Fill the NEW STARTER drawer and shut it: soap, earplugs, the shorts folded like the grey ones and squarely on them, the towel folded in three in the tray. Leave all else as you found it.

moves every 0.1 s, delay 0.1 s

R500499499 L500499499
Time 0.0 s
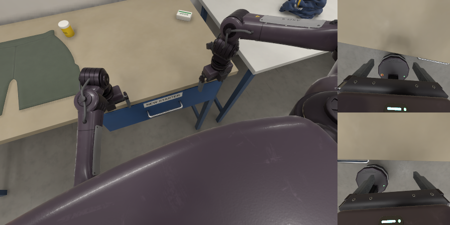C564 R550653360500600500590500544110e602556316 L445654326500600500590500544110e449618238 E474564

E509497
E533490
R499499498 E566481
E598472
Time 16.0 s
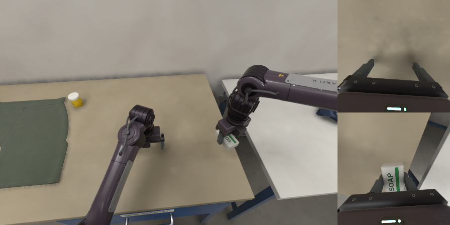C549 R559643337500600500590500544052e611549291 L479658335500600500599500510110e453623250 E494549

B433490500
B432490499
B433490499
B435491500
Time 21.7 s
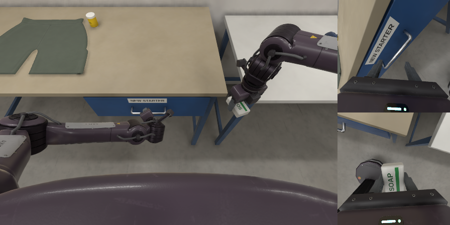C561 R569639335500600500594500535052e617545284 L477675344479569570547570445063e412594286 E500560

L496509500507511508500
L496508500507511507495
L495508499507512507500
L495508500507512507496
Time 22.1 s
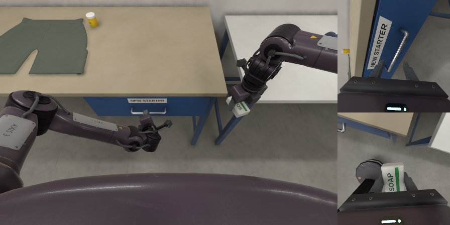C561 R569639335500600500594500535052e617545284 L475679345485558580528580447054e418585296 E500560

L496508500507511507500
L496507500506510507497e515506502
L497506499506509506500e501520489
L496506498506509505500e496525484
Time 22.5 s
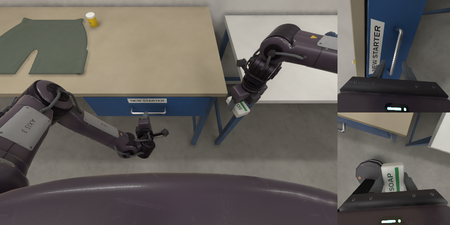C561 R569639335500600500594500535052e616545284 L474682346493549587511587452047e426582301 E500560

L495504498505507505500e497520486
L497503499504505504500e498514490
L499502499502503502500
L499500499501501500500
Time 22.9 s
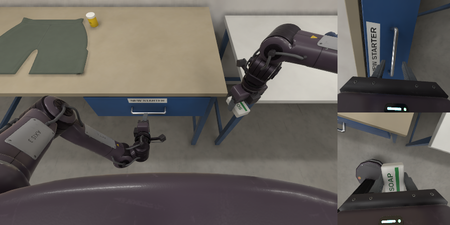C561 R569639335500600500594500535052e617545284 L473684346499543590500590457047e426590296 E500560

hold
hold
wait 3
L500499498
hold
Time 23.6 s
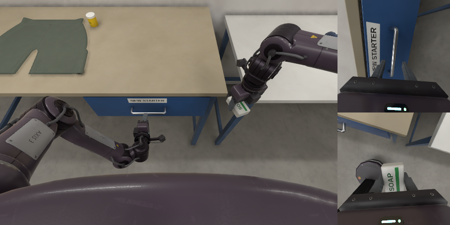C561 R569639335500600500594500535052e617545284 L472684346499542591501591458047e426590295 E500560

hold
L500501503500500500497e496504495
L500503507500500500495e494507492
L499504511e494508491
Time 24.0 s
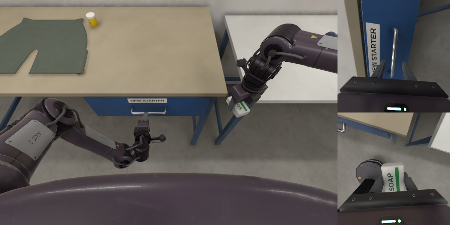C561 R569639335500600500594500534052e617545284 L473685347499542591500591458047e426591295 E500560

L499505514e494509491
L499505516e495510490
L499505516500501500495e496510490
L499506516e499510490
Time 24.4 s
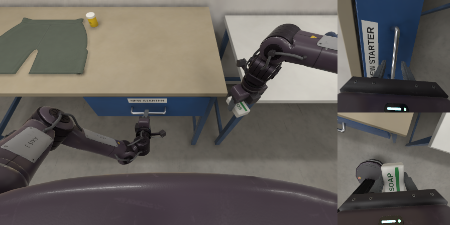C561 R569639335500600500594500535052e617545284 L473687353499542591500591458037e424595291 E500560

L499506515e501510491
L499503511
L499502507
hold
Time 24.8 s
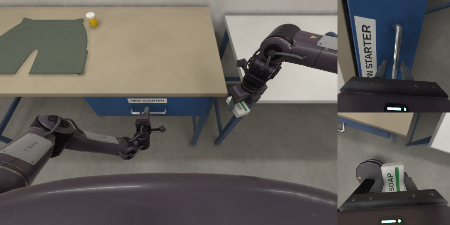C561 R569639335500600500594500535052e617545284 L473690360500542591500591458037e423599287 E500560

hold
L500499499
hold
L499499499500500500463
L499499499
hold
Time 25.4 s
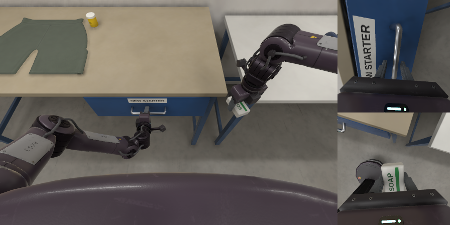C561 R569639335500600500594500535052e617545284 L473690360500543590500590457037e424599287 E500560

hold
hold
hold
hold
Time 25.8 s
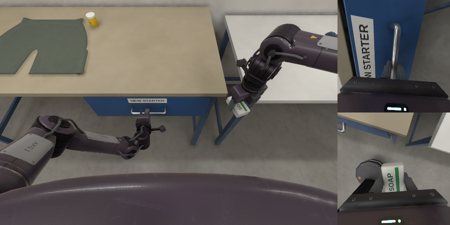C561 R569639335500600500594500535052e617545284 L473691360500543590500590457014e424599287 E500560

hold
L500496497
L500496492e498503496
L500496485e496506492
L500496478
L500496474e496505492
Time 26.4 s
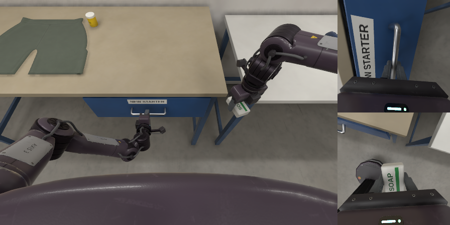C561 R569639334500600500594500535052e617545282 L473691357500543590500590457014e423600284 E500560

L500496474e496508489
L500496474e495509488
L500496475e496508488
L500496475e498506490
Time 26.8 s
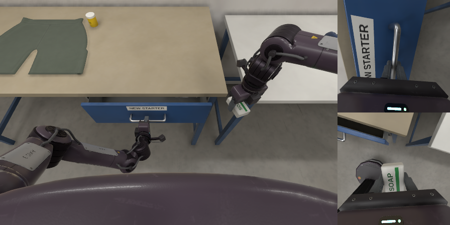C561 R569639334500600500594500535052e617545283 L473691347500543590500590457014e421603280 E500560

L500496474e498506490
L500496474e497508487
L500496474e496509485
L500496474e497509484
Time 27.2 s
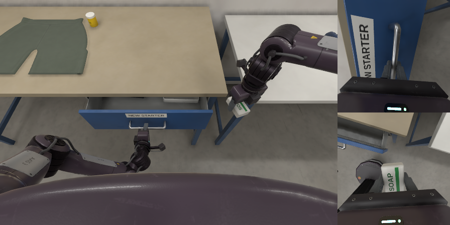C561 R569639334500600500594500535052e617545283 L473691337500543590500590457014e420607274 E500560

L500496474e497508484
L501496476e497508484
L501496480e497507484
L501496485e497505487
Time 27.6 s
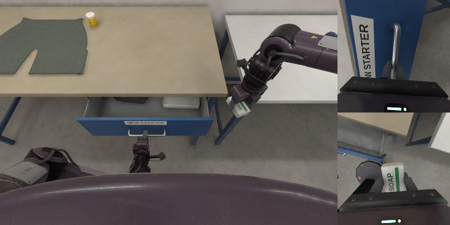C561 R569639335500600500594500535052e617545283 L473691327499543590500590457014e418611267 E500560

L501496488e498503491
hold
L501496496501500500500
hold
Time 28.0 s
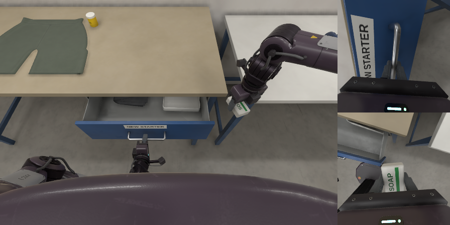C561 R569639335500600500594500535052e617545283 L473691323499543590500590457014e417612263 E500560

hold
B497500500
B488500500
B475500500
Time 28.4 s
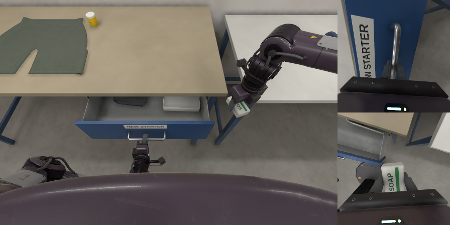C561 R569639334500600500594500535052e617545283 L473691323499543590500590457014e418612263 E500560

B463500500
B452500500
L501496490 B444500500
B440500500
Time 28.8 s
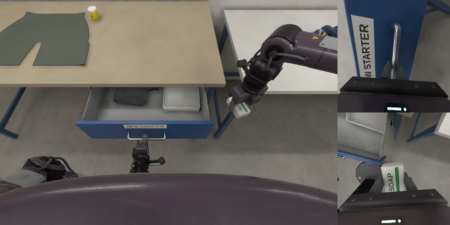C561 R569639333500600500594500535052e617545284 L473690322499542591500591458014e418612265 E500560

B439500501
B440500501
B443500500
B449500500
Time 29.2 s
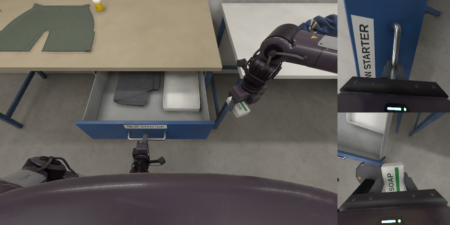C561 R569639335500600500594500534052e617545287 L473691323499542591500591458014e418612267 E500560

B459500500
B470500500
B482500500
hold
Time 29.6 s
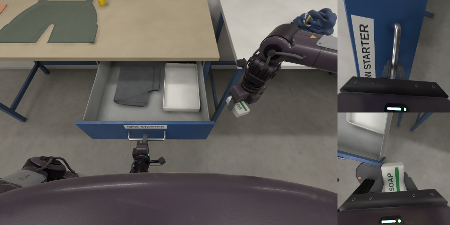C561 R569639336500600500594500535052e617545287 L473691324499542591500591458014e418613266 E500560

hold
hold
hold
hold
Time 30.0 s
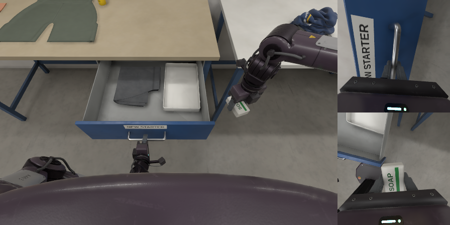C561 R569639335500600500594500535052e616545284 L473691323499543590500590457014e418612263 E500560

hold
hold
hold
L500499496500500500500
L500499493e499502494
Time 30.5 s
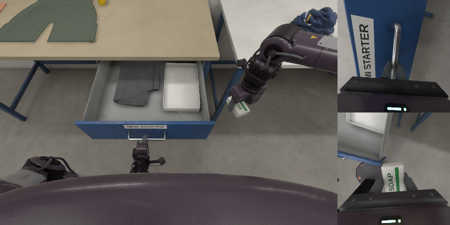C561 R570639335500600500594500534052e617545284 L473691323499543590500590457014e418612263 E500560

L500499488e498504489
L500499483e498504488
L500499481e499504489
L500499481e499503489
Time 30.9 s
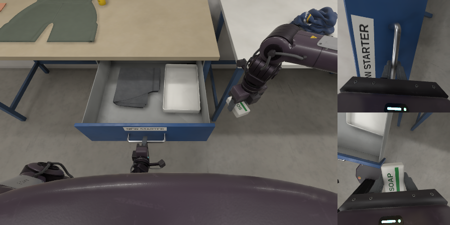C561 R569639335500600500594500535052e617545283 L473691319499543591500591457014e417613260 E500560

L500499482e499503488
L500499483e499503489
L500499485e499502490
L500499489e499502491
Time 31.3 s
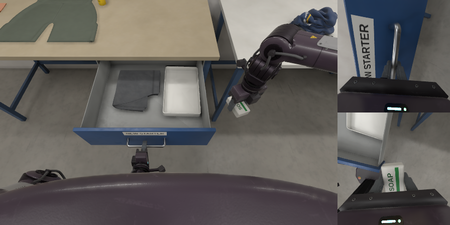C561 R569639335500600500594500535052e617545284 L473691314499542591500591458014e417615255 E500560

L500499492
hold
hold
L500499492
L500499488e499502491
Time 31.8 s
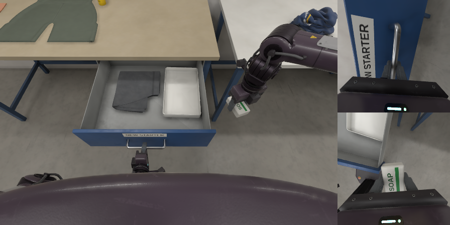C561 R569639335500600500594500535052e617545284 L473691313499542591500591458014e417615253 E500560

L500499485e499502488
L500499484e499502488
L500499484e499502489
L500499486e499501490
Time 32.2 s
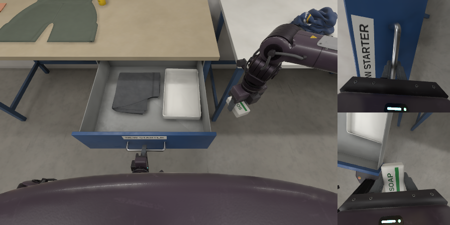C561 R569639335500600500594500535052e617545284 L473691309499542591500591458014e416616249 E500560

L500499490
hold
hold
L500499492
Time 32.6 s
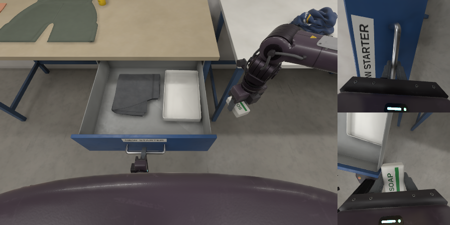C561 R569639335500600500594500535052e617545284 L473691307499542591500591458014e416616246 E500560

L500499488e499501491
L500499485e499501487
L500499484e500501488
L500499484e500501489
